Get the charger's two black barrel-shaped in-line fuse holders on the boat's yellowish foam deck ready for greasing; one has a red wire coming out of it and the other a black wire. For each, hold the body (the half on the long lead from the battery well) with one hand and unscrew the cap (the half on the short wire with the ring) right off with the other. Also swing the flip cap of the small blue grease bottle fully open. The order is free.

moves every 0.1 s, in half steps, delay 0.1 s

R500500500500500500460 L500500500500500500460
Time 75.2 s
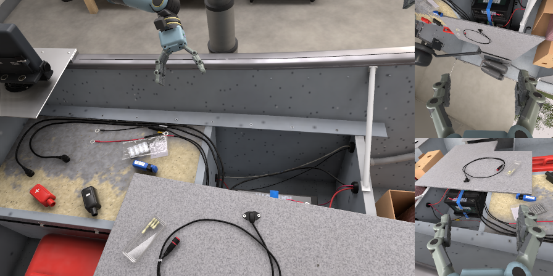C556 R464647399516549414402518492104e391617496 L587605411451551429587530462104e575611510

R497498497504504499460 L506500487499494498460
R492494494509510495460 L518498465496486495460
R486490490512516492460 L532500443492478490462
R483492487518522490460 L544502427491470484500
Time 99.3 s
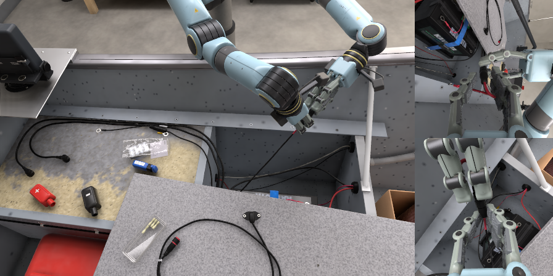C556 R545666367539590521550498414009e483634423 L552661375433545442444417500026e568621484

L501500502429548437500
L499498503429550437500
L501498502428550435500
L501500502428550435500
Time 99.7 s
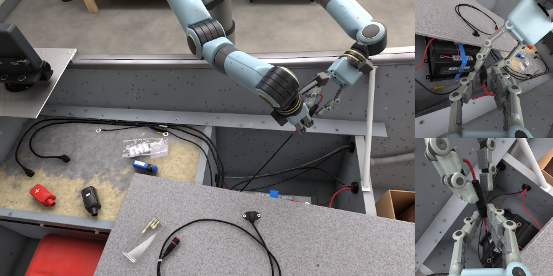C556 R545666367539590521550498414009e483634423 L552661375433546441426467558026e567622484

L501498502429550437500
L501498502429550437500
L501498502428548435500
L499498503428548435500
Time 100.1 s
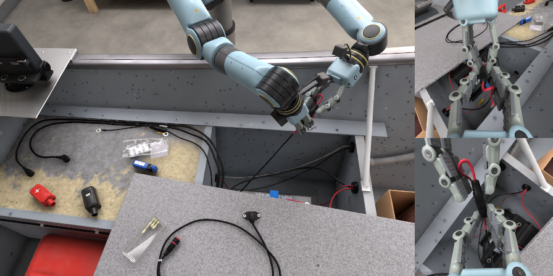C556 R545666367539590521550498414009e483634423 L552661375433546441454536581026e567622484

L499498503429550437500
L501498502429550437500
L501498502447536452500
L499500503476518478500
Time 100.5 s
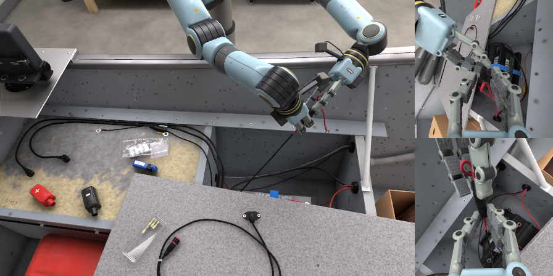C556 R545666367539590521550498414009e483634423 L553661375433545441508583555026e567623484

hold
L501498502500500500500
hold
L501498502
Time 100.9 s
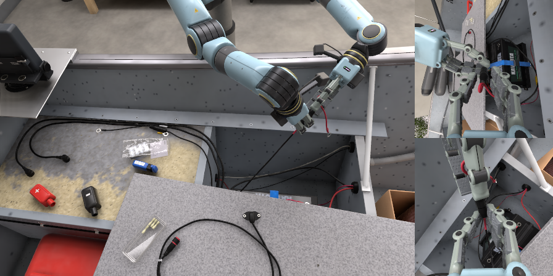C556 R545666367539590521550498414009e483634423 L552661375433545441515586549026e568621484

hold
L501498502500500500473
hold
hold
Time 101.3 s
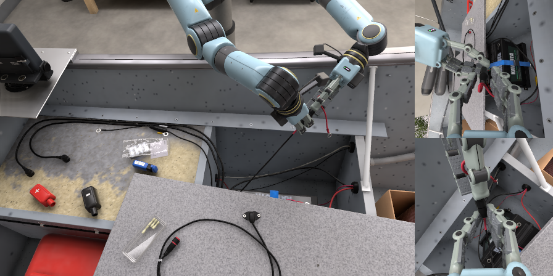C556 R545666367539590521550498414009e483634423 L552661375433545441515586550023e568621484

hold
hold
hold
L501498502503498503500
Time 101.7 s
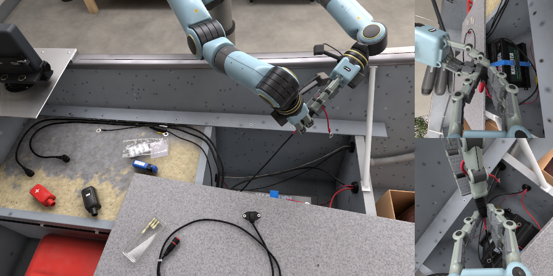C556 R545667367539590521550498414009e483634423 L552661375433545441515586550014e568621484

L501498502526482523500
L501498502553462548500
L501498502568452562500
L501498504571452563500
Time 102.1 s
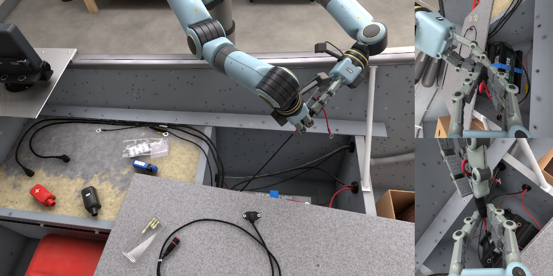C556 R545667367539590521550498414009e483634423 L552661375433545441485569570014e567622484

L501498504571452563500
L501500504572450565500
L499500504572450565500
L499498504572452565500
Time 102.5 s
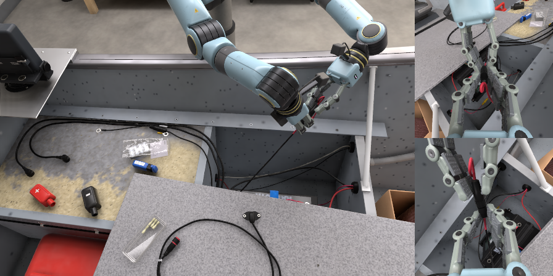C556 R545667368539590521551498414009e483634423 L553661375433545441436507577014e567624485

L499498504572452565500
L499498504572452565500
L499498504572452565500
L499496504572452565500
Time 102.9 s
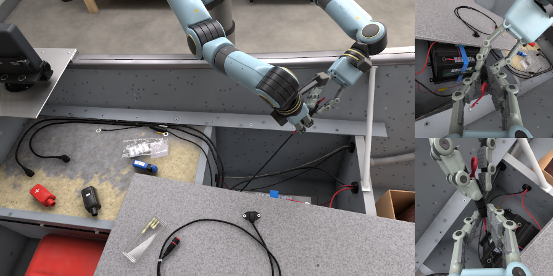C556 R545666368539590521551498414009e483634423 L553661375434545441428441536014e567623485

L499496504572452565500
L499496504570452566500
L500496506570452566500
L500496506572452565500
